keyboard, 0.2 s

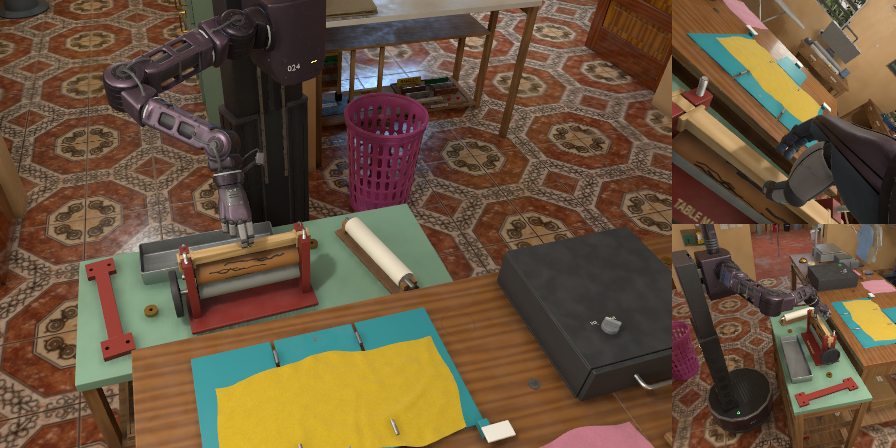R -181 870 940, 0 100 0, 31 1 -95, 35, tips 13 15 104, 20 63 105, 5 63 105, -9 34 56, -18 33 50. Base. Camera 1080, 1 66 75, 100 -2 0

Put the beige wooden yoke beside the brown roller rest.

> f19 q1 l1 x1
